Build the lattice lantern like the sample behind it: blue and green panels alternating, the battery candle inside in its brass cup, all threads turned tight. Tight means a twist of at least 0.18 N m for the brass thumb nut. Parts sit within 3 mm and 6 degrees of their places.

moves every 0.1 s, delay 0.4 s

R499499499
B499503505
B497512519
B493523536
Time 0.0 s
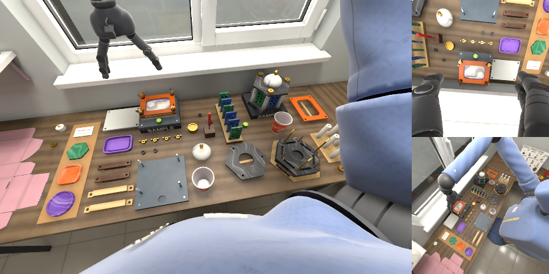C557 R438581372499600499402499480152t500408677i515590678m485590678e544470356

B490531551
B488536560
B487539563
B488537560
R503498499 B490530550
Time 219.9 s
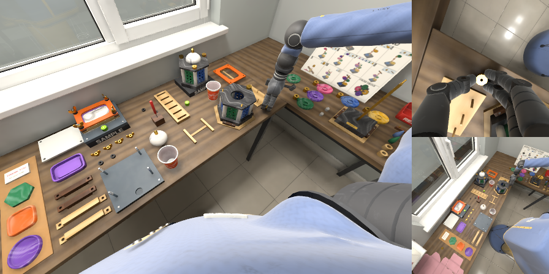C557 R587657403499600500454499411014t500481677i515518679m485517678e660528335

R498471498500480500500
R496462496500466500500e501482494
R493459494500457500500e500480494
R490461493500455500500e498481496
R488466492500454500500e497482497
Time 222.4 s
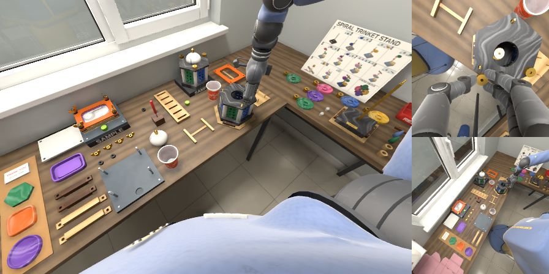C557 R547617373499600499533501594012t500482676i515518678m485517678e643493338

hold
hold
hold
hold
hold
R498499499
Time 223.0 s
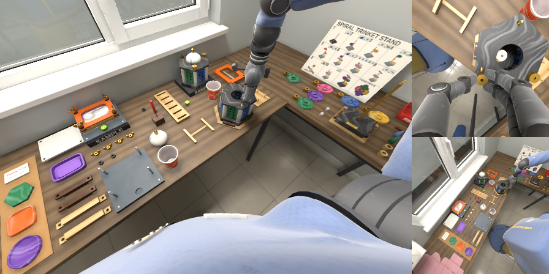C557 R547619372499600499531501595012t500482676i515518678m485517678e642495339

R497499500500501500500
R496498500500502500500
R495498500500502500500
R494498499500502500500
R494499499500502500500
R495499500500502500500
R495498500501502500500
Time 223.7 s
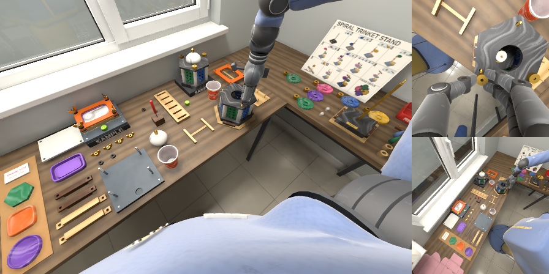C557 R546619373499600499532501595012t500482676i515518678m485517678e642495339

R496499500501502500500
R497501499i500491496m500494498
R498502499
R499503499
R500503499
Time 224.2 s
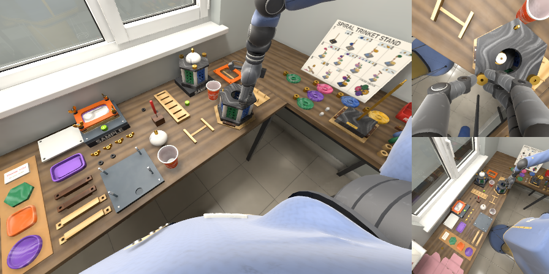C557 R543619373499600499536501593012t500482676i515518678m485517678e640495341

R499503499
R499504499
R499504499
R499502499
R499498499
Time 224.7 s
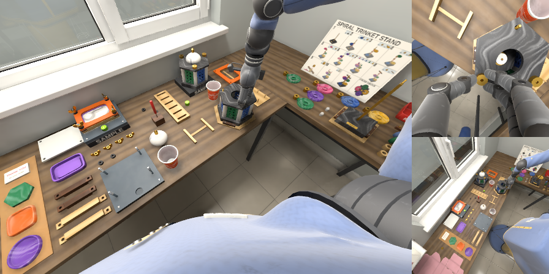C557 R543621373499600499537501593012t500482677i515517678m485517678e639496342

hold
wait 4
R498498500500520500500
R498498500499541499500
R498498500499548499500e501506502
R498499500500549499500
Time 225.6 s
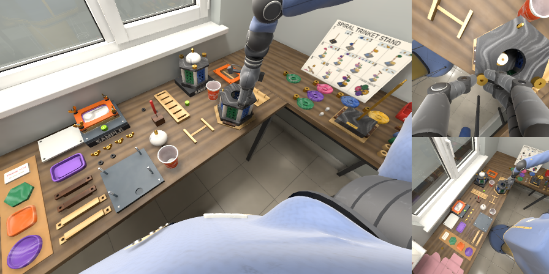C557 R543623373499600499537501593012t500482677i515517678m485517678e639497343

R498498500501548499500e503505501
R499498500500548500500
R499499500500548500500e503506500
R499499500500548499500
R499498500500548499500
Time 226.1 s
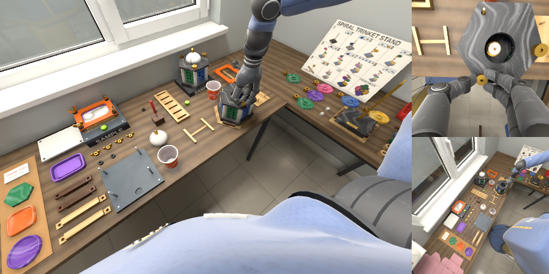C557 R542623373499600499586501551012t500482677i515517678m485517678e639499344

R500499500500548499500e504506500
R500499500500548499500
R500498500500548499500e503506500
R500499499500548499500
R500499499500548499500e504506500
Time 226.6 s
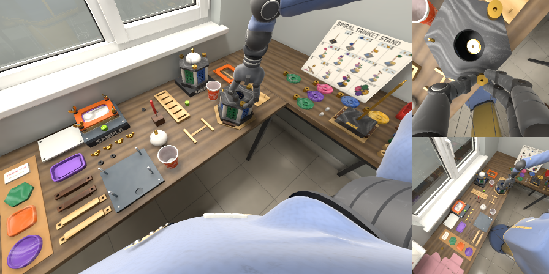C557 R542623374499600499593500463012t500482677i515517678m485517678e640502344

R500499499500548499500
R500499498500548499500e506505499
R500499498500548500500
R500499498500548499500e505506499
R500499498500549499500
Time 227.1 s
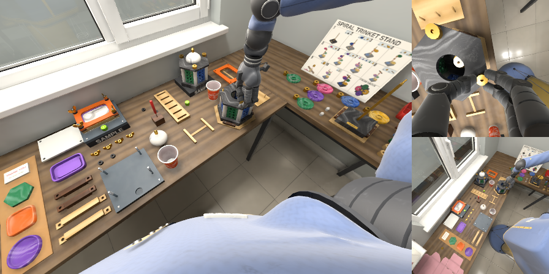C557 R543623375499600499527499404012t500482677i515517678m485517678e641504345

R499499497500548499500e503505500
R499499497500548499500
R499499497500547499500i500493498e503505500
R499499497500547500500
R499499497500546500500e504506499
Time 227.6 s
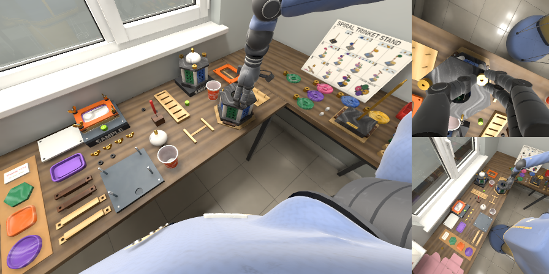C557 R544623375499600499440499420012t500482677i515517678m485517678e642506344

R499499497500546499500
R498499497500546499500e503505500
R498499498500546500500
R498499498500546500500e503505499
R498499498500546499500
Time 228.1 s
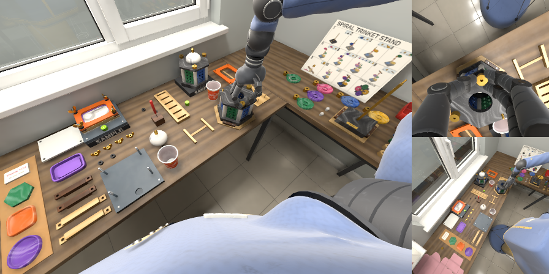C557 R544623374499600499400499496012t500482677i515517678m485516678e643508344

R497499498500547499500
R497499498500547500500e502505500
R498499498500538500500
R498499499500519500500
R498499499
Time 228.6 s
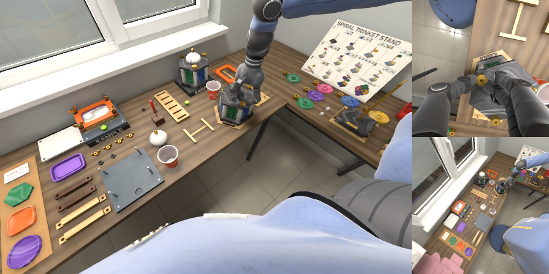C557 R544623373499600499433500574012t500482677i515517678m485516678e643510345

hold
hold
R498498499500497500500t500506498i500496499m500497499e501496498
R498497500500492500500t500501500i500499500m500499500e498489497
R499497500500479500500t500499500i500501500m500501500e498486496
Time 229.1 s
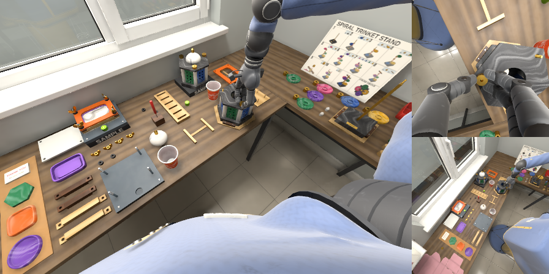C557 R543623373499600499480501598012t500482677i515517678m485517678e643511345

R499498500500467500500t500498500i500503500m500503500
R499498499500462501500t500497500i500504500m500504500e500496498
R499498500500458501500t500495499i500505500m500506500
R500498500501454501500t500495499m500506500e502497497
R500499499501452500500t500496499i500503500m500504500
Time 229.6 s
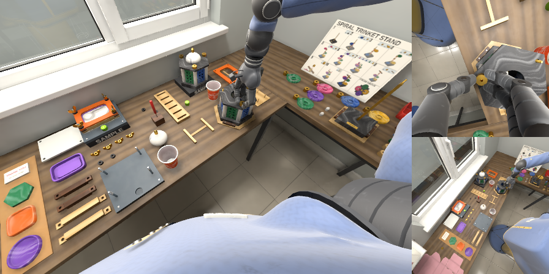C557 R543623373499600499471501596014t500480677i515517678m485517678e642506344

R500499499500453500500t500499500m500501500
R499499500500453500500e501499499
R499499500500453501500t500501500
R499498500500453501500e500497498
R499498500500452500500
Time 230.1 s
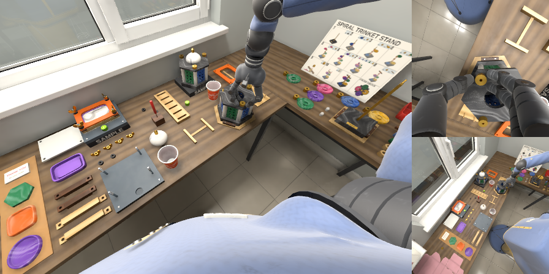C557 R543623374499600499412500548026t500474677i515523678m485524678e642504344

R499498499501452500500e500496499
R499499499500453501500
R499499499500454500500e500499500
R499499499500454500500
R498498499500454501500
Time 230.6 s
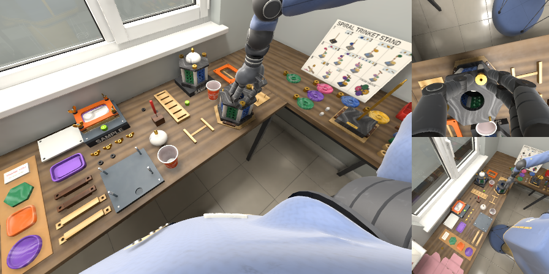C557 R543622374499600499412499453027t500474677i515524678m485524678e641501344

R498498499500453501500
R499499499501453500500
R499499499501453500500
R498498498500453501500e500498499
R498498498500453501500
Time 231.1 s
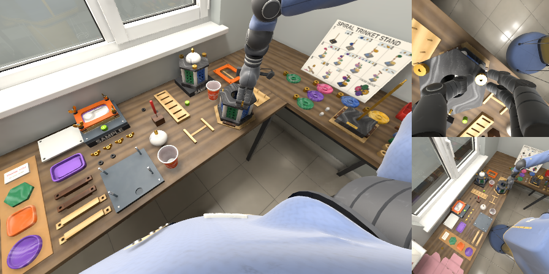C557 R543623374499600498481498402027t500474677i515524678m485524678e640500344

R498498499501452501500e500497498
R499499499500452500500
R499498498500453500500e499497499
R499499498500453501500
R500499498500453501500e501498498
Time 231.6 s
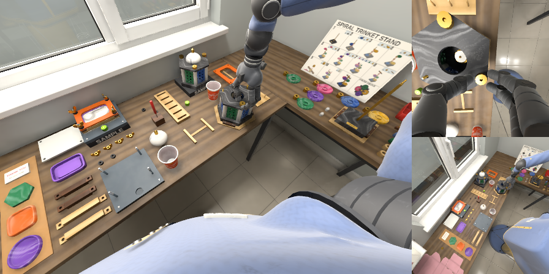C557 R543623374499600499564500423027t500474677i515524678m485524678e640499344

R500499498501453500500
R499498498501453501500e500497498
R499498498500453501500
R500498498500453500500
R500499498500452500500e499497499
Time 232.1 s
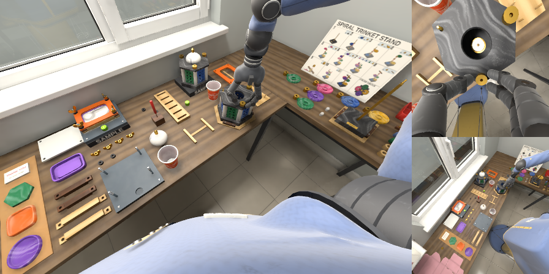C557 R543623374499600498600501503027t500474677i515524678m485524678e638497343

R500499499500457500500
R499498499500475500500
hold
R499499499500499500500
hold
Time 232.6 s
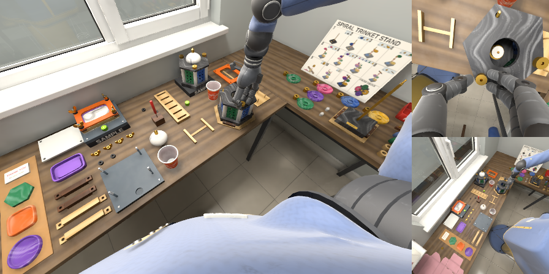C557 R543623373499600499560501580027t500474677i515524678m485524678e638494342

hold
R499498498500501500500t500505500i500495500m500495500
hold
R499498499501502500500t500505500i500495500m500495500
R499498499501503500500t500505500i500494500m500495500
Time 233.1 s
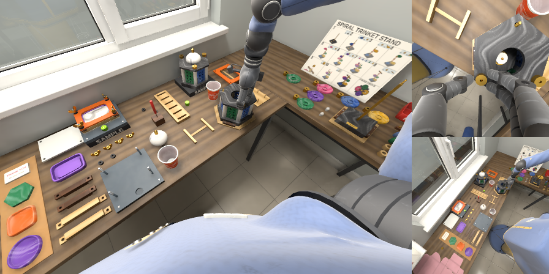C557 R543623373499600499540501592027t500474677i515524678m485524678e637494343

R499498499500504500500t500505500i500495500m500495500
R499499499500509500500t500499500i500494500m500499500
R499499499500524500500t500503499i500498499m500498499e502503500
R498499499500539500500t500507497i500496498m500495498
R498499499500546500500t500511496i500495497m500492497e503505500
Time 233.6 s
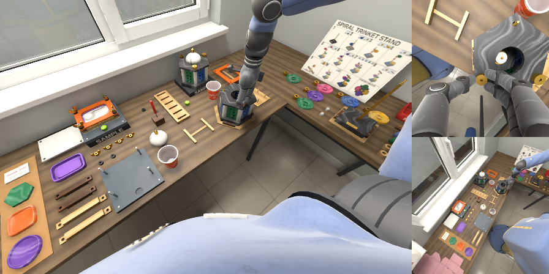C557 R543623373499600499543501590016t500479677i515518678m485519678e638494342

R499499499500548499500i500493497
R499498499500547499500t500510496m500492497
R499499500500547500500e504508501
R499499500500547500500
R499498499500547500500
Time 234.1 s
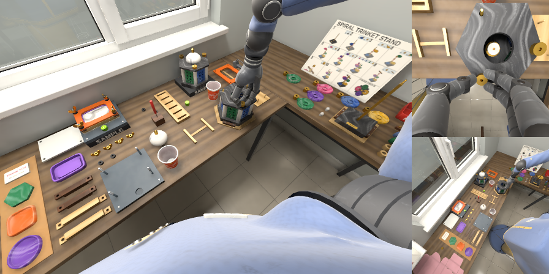C557 R542623373499600499583501556013t500481676i515516678m485518678e638495342

R499498499500548499500e503507501
R499499499500548499500
R499498499500547499500e504505500
R500498499500547500500
R499499499500547500500e504506500
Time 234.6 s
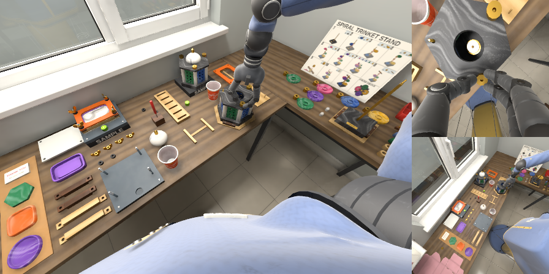C557 R542623374499600499593501462013t500481676i515516678m485517678e639498343

R499498499500547500500
R499498498500548499500e504505500
R499499498500548499500
R499498498500547500500e504505499
R499498498500547500500
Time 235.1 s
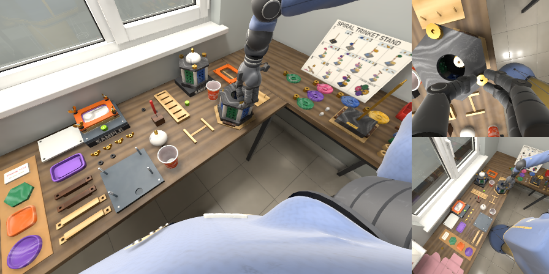C557 R543623374499600499529500404012t500482676i515516678m485517678e640501344

R499499498500547500500
R499499498500547500500e504506499
R499498498500547500500
R499498498499548500500
R499499498499547500500e503506500
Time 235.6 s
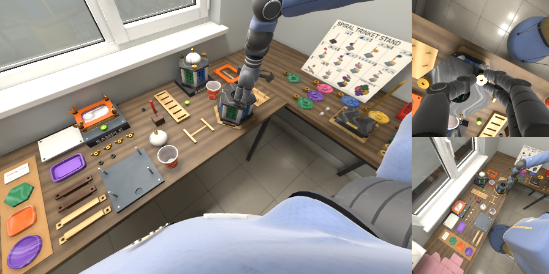C557 R543623374499600500442499418013t500481676i515516678m485517678e641503344

R498499498500547499500
R498498498500547499500e502503500
R498499498500547500500
R498499498500547500500
R498498498500547499500e502506501
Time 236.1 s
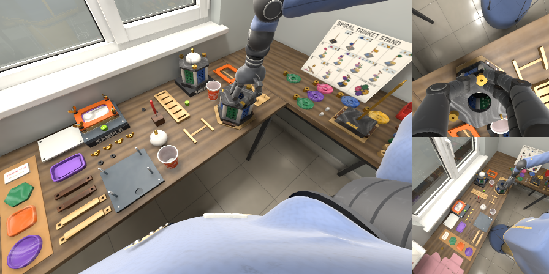C557 R544623374499600499400499494013t500481676i515516678m485517678e642505344

R498499498500547499500
R498499498500548500500e502503499
R498498498500546500500
R498499498500531500500
R499499499500513500500
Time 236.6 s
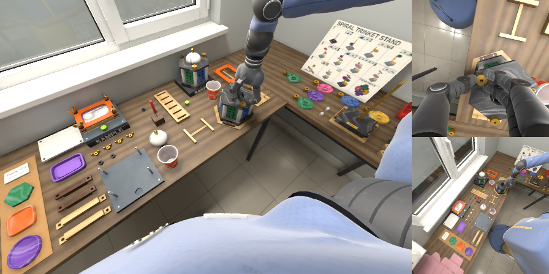C557 R543623373499600499433500574012t500481676i515516678m485517678e643507344

hold
hold
R498498499500497500500t500506498i500496499m500495499
R498498499500491500500t500501500i500499500m500499500
R499498500500476500500t500499500i500501500m500501500
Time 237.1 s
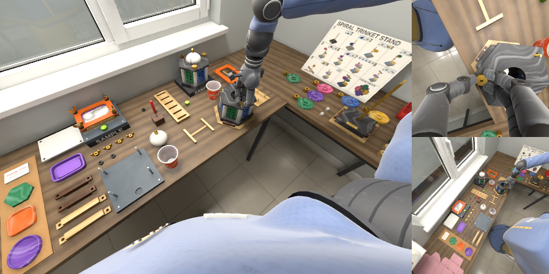C557 R543623373499600499482501598012t500481676i515516678m485517678e643508345

R499499500500460500500t500497500i500503500m500503500e501498499
R499499499500453500500t500497500i500504500m500504500
R500498499500452501500t500496500i500506500m500505500e502497497
R500499500500452501500t500496500i500505500m500505500
R500499500501452500500i500504500m500503500
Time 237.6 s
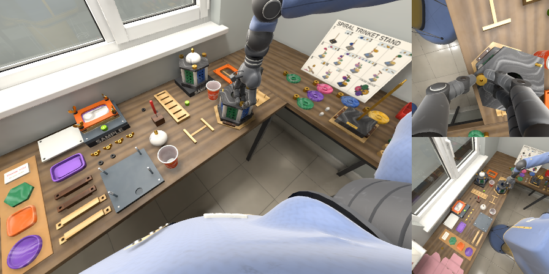C557 R543623373499600499458501591015t500479677i515517678m485518678e643508345

R499498500501453500500t500499500e500498499
R499498500500453500500
R499498500500453500500e501498499
R499499499500452501500e501497498
R499499499500452501500
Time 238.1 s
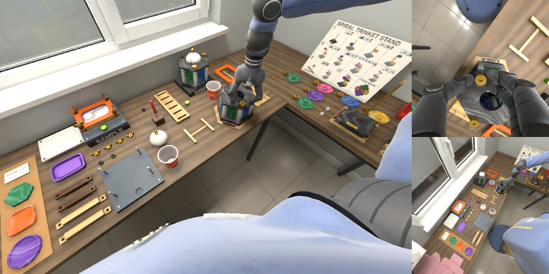C557 R543623374499600499402499522027t500474677i515523678m485524678e642506344

R499499499500453500500e499498500
R499498500501452500500
R498498500501452501500e500497498
R499499499500453501500
R499498499500452500500
